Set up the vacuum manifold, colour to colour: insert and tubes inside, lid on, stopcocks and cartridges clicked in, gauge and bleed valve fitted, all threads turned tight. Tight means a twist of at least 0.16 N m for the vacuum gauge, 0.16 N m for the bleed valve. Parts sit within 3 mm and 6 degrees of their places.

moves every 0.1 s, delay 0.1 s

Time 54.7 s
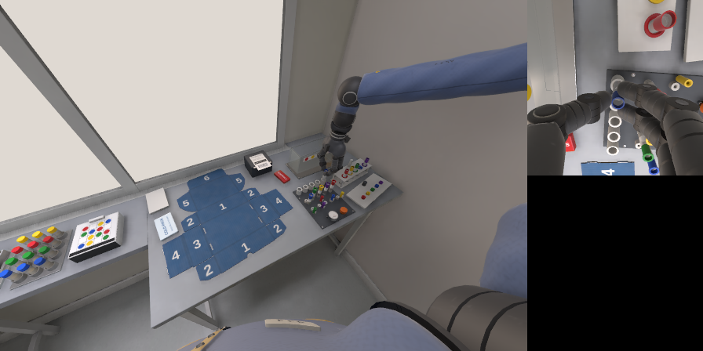C545 R577643398500600500544500410005t500485676i515511678m485514678e652516332

Rt500501499i500499499m500498499
R499495499t500502499i500500499
R499489499t500504499m500497499
R499481498
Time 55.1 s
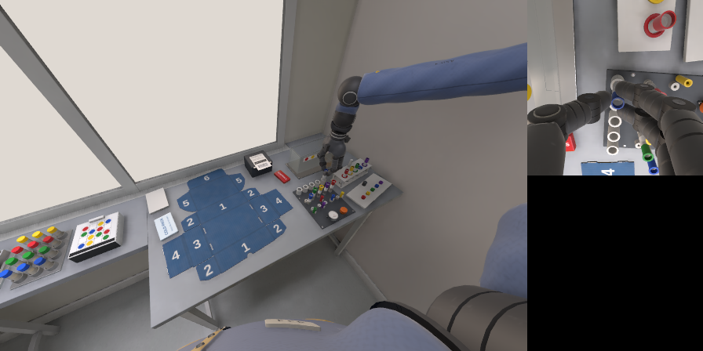C545 R577642398500600500544500410004t500485676i515510678m485513678e652516332

R499475498i500499500e502490494
R505472501t500502500i500498500e504488491
R514471504
R527472508500499500500
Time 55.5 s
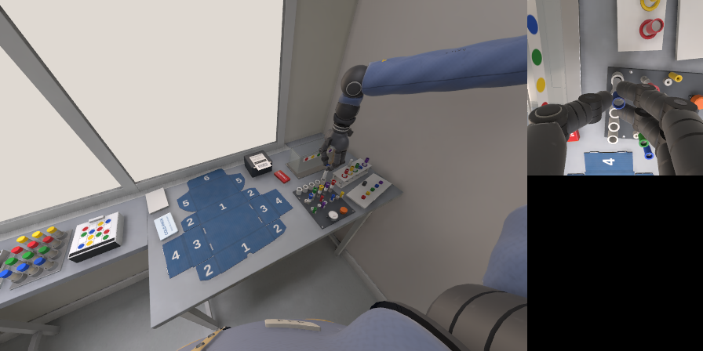C545 R577633398500600501544501410004t500486677i515511678m485513678e653511329

R538471512500498500500
R545472514500498500500e515496481
R546474514500498499500e513497483
R548478515500497499500e510497486
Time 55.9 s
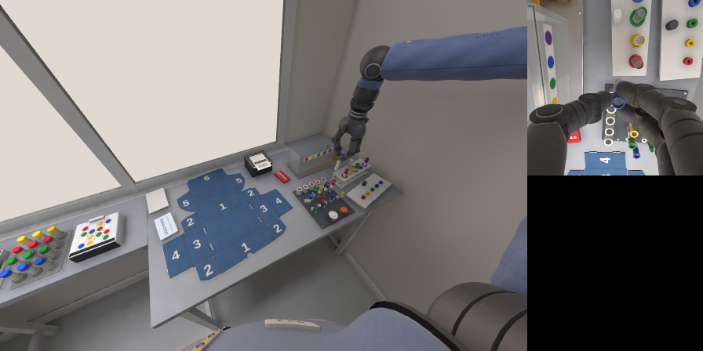C545 R592622403499600501546501411003t500486677i515510678m485513678e659509321

R550483516500497499500
R550492516500498499500
R548504515500498499500
R539516512
